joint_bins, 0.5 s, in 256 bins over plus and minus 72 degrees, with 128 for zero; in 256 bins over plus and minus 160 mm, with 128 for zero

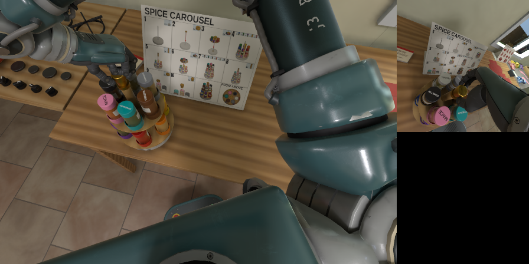R joints 114 0 -107 96 -82 105 -25, 458 77 294, 0 2 -100, 42 -91 -1, 26, tips 13 28 124, 23 70 125, 6 67 125, -10 41 57, -22 41 52. Torso joints 725. Base. Head -17 66. Camera 109 -18 644, 39 -12 -91, -30 -95 0

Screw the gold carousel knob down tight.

115 124 133 94 161 145 191 28 128 128 128 128 128 128 128 128 128 128 129 127 128 128 128 127 128 128 128 128 128
